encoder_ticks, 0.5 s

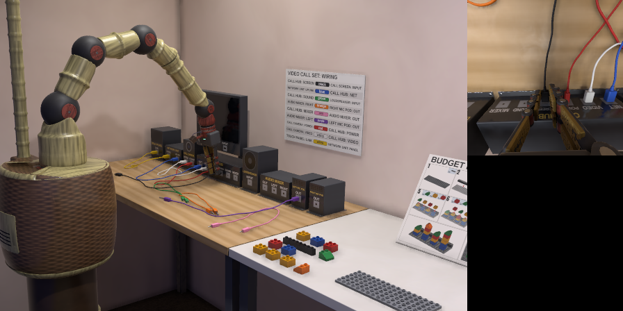R joints -1 31 37 70 -1 30 6, 731 11 856, 19 -1 -98, 7 100 0, 18. Torso joints 250. Base. Camera -850 -1828 1451, 66 72 -21, 74 -68 0
2035,2406,2474,2841,2032,2392,2120,18,250,0,0,2048

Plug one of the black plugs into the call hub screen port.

2036,2424,2465,2821,2032,2398,2120,0,250,0,0,2048
